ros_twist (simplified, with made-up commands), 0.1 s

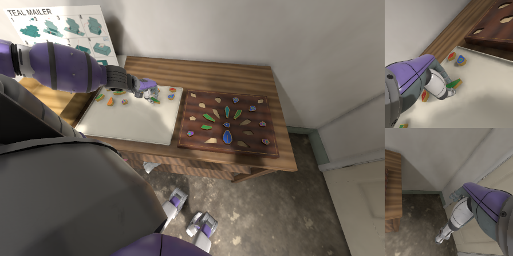R 401 -359 342, 1 0 -100, 99 -17 1, 96, tips 15 -12 123, 21 106 124, 4 106 125, -13 107 122. L 363 451 23, 0 0 -100, -99 -14 0, 6, tips 15 -30 124, 16 -58 125, 6 -44 68, -10 -40 59. Base. Head 37 62. Camera 137 39 516, 38 29 -88, 61 -79 0

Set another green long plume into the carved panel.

right_twist: {linear: {x: 0.000, y: 0.000, z: 0.000}, angular: {x: 0.00, y: 0.00, z: 0.00}}
right_gripper: {position: 0.096}
right_thumb: {thumb_x: 0.000, thumb_y: 0.000, thumb_z: 0.000}
right_index: {index_x: 0.000, index_y: 0.000, index_z: 0.000}
right_middle: {middle_x: 0.000, middle_y: 0.000, middle_z: 0.000}
right_ring: {ring_x: 0.000, ring_y: 0.000, ring_z: 0.000}
left_twist: {linear: {x: 0.009, y: -0.029, z: 0.094}, angular: {x: 0.00, y: 0.00, z: -0.04}}
left_gripper: {position: 0.000}
left_thumb: {thumb_x: 0.000, thumb_y: 0.000, thumb_z: 0.000}
left_index: {index_x: 0.000, index_y: 0.000, index_z: 0.000}
left_middle: {middle_x: 0.000, middle_y: 0.000, middle_z: 0.000}
left_ring: {ring_x: 0.000, ring_y: 0.000, ring_z: 0.000}
cmd_vel: {linear: {x: 0.000, y: 0.000}, angular: {z: 0.00}}
head: {pan: 0.00, tilt: 0.00}
